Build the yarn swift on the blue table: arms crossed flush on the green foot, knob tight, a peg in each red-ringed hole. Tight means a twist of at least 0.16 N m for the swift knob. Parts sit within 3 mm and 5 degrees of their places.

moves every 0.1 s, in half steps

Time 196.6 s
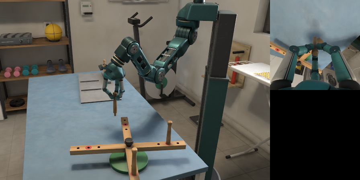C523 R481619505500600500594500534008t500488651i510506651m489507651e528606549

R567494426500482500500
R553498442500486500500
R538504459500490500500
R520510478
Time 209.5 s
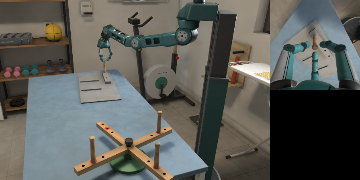C523 R442634706500600500564500423032t500476653i521512652m479512653e507589655

R500528500
R500518500t500503500i499499501m503498500
R500508500t500509500i494496501m508496500
Rt500512500i490494501m511494500
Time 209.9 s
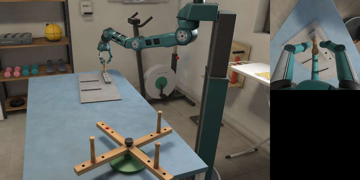C523 R442639706500600500564500423027t500479653i520512653m482511653e507590655

Rt500508500i489494500m505497500
Rt500505500i494497499m506497499
Rt500503498i495497497m505497497
Rt500510495i488493492m514492492
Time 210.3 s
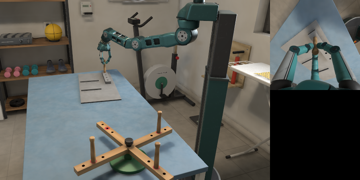C523 R442639706500600500564500423011t500487653i513507653m488507653e507590655

Rt500515491i481489487m520489487
Rt500510495i487493492m514492492
R500496500t500510495i486492492m514491492
R500484500t500511495m515491491
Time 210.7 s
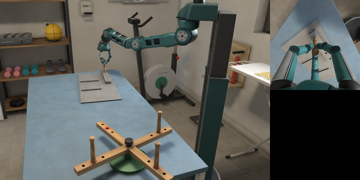C523 R442639706500600500564500423009t500488652i512507652m489506652e507590655

R500468497t500511494i485491491
R500442492500498500500
R501426480500496500500
R502444443500492500500
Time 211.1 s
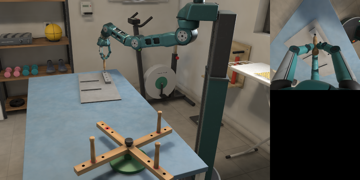C523 R442627704500600501565501424009t500488652i512507652m489506652e507588655

R501474405499488499500t500512494m516490490
R500492387499486499500t500513493i482490489m518489488
R501494384499484499500t500515492i480489487m521488486
R502496385499484499500t500516491i479488486m521487485
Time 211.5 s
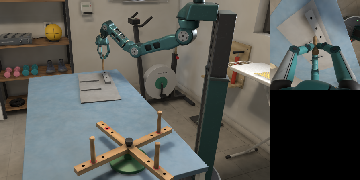C523 R442623682499600501572501431008t500488652i512507652m489506652e505601644

R503494387499482499500
R503494387499482499500
R503496384499482499500
R505498386499482499500
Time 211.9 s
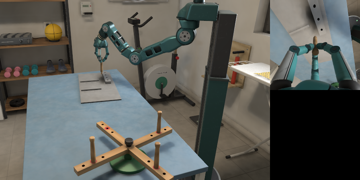C523 R443622658499600501581501441008t500488651i512507652m489506652e504608632

R508498386499480499500
R510498386499480499500
R513498389499480499500
R513498389499478499500
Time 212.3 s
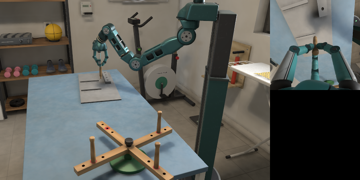C523 R445621634499600500589501453008t500488651i512507652m489506652e504613619

R514500390499478499500t500514492i482489488m519489487
R516500389500478497500t500512493i484490490m517490489
R516500389499478499500t500511495i486492492m515491491
R516500389500478500500t500511494i485491491
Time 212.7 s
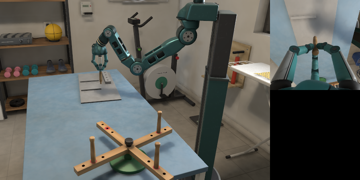C523 R448621610500600500595500469009t500488651i512507652m489506652e505616606

R517500387500476500500m515491490
R516500389499476499500
R514500390499476499500
R514500390500476500500
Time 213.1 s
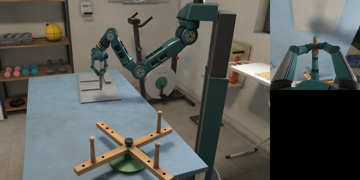C523 R452621585500600500599500486009t500488652i512507652m489506652e508616592

R516500389499478501500
R517500387497478500500
R516498389499478499500
R516498389500478500500
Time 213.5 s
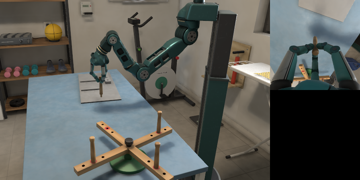C523 R455621561500600500600500503009t500488652i512507652m489506652e511614579

R517498390499478501500
R520498390499478501500t500513493i484490490m517490489
R523496390500480500500t500512494i485491491m516490490
R524496389500480500500m516490490
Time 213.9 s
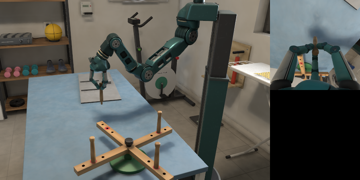C523 R459621538500600501598500519009t500488652i512507652m489506652e515610567

R526496390497480500500i484491490m517490489
R527494392497480500500t500514492i482489488m519488487
R530490392499482501500t500516491i480488487m521487486
R531490393499482501500t500517491i479488486m522487485
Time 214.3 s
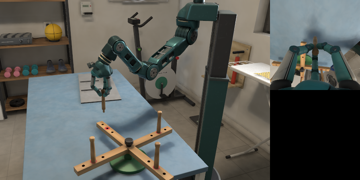C523 R465620514500600501594500533008t500488651i512507652m489506652e519603555

R531492393499482501500
R531492393499484501500
R528492399499486501500
R524496417497488500500
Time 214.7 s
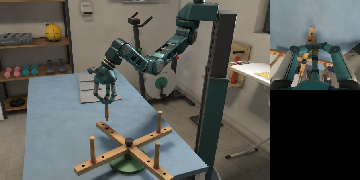C523 R472618491500600501590500544008t500489652i512507652m489506652e524591544

R516502441497492500500t500516491i480488487m521487486
R507508469
R502512487
R500510497500500500500t500513493i483490490m517489489
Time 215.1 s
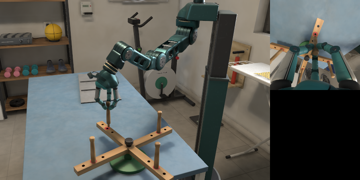C523 R474620483500600500588500547008t500489652i512507652m489506652e526585541

Rt500510494i487492492m514491491
R500500500
hold
R499500501i486492492m515491491
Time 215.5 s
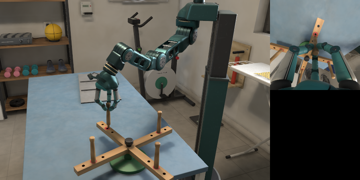C523 R474620483500600500588500547009t500488651i512507652m489506652e526585541

Rt500512494i485491491m516490490
Rm516490490
Rm516490490
Rm516490490
R497502503
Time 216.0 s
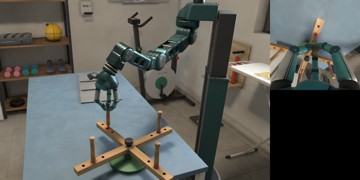C523 R474620483500600500588500547009t500488651i512507652m489506652e526585541

R494504505
R491504508501500499500
R491502508
R494502505
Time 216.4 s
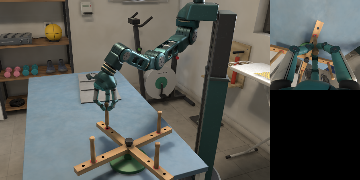C523 R472621484501600501588499547009t500488651i512507652m489506652e525585542

R497504503
R500506500
R500510500
R500512500
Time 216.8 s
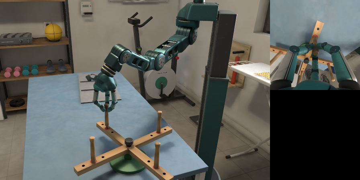C523 R472623484501600501588499547009t500488651i512507652m489506652e525586542

R500512500
R501512501
R501512501
R500510500
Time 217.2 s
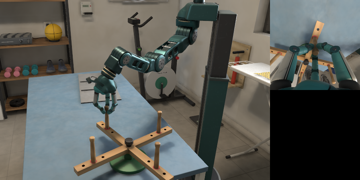C523 R472626484501600501588499547009t500488651i512507652m489506652e525588542

R500510500
R500508500
R500504500
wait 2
Rt500506497i492495496m508495496
Rt500501500i499500500m501500500
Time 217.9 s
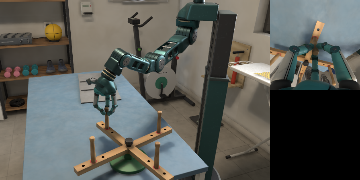C523 R472627484501600501588499547009t500488652i512507652m489506652e525588542

Rt500499500i501500500m499500500
Rt500498500i501501500m499501500
Rt500498499i502501499m499501499
Rt500497499i502501499m498501499
Rt500492500i507504500m492505500
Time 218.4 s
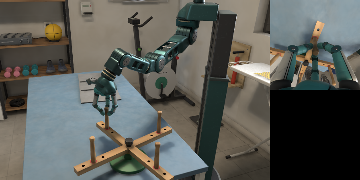C523 R472627484501600501588499547015t500485651i514508652m487507652e525588542

R500490500t500491501
R500474500t500497501i503501500m496502500
R500450500t500495500i505503500m495503500
R501434507t500490500i508505500m491505500
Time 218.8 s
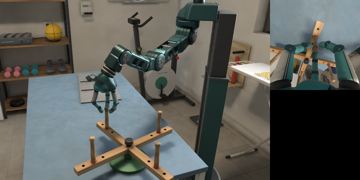C523 R472622484501600501588499547028t500478652i520511652m480511652e525585542

R509444533t500489500i509505500
R519464561500502500500m493504500
R526482583500504500500
R528488591500504500500
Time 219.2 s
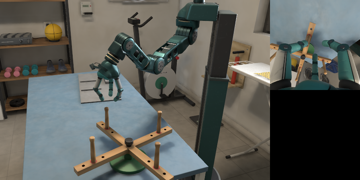C523 R475612495500600500589500546049t500467652i528516652m472516652e524594545

R529488589501504499500
R525480576501504499500
R518478554501504499500
R510482534
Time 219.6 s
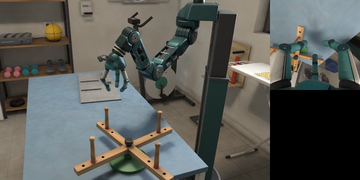C523 R481608511499600499590501544050t500467652i528516652m471517652e524602550

R505490517
hold
hold
hold
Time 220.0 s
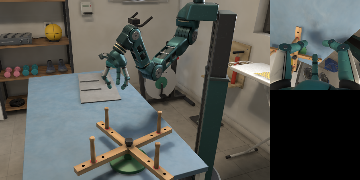C523 R481607513500600500590500543050t500467652i528516652m471517652e524602550

hold
hold
hold
hold
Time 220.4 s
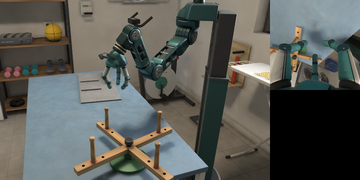C523 R481607513500600500590500543050t500467652i528516652m471517652e524602550

hold
hold
hold
hold
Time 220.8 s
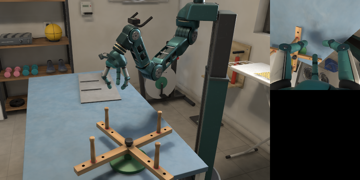C523 R481607513500600500590500543050t500467652i528516652m471517652e524602550

done
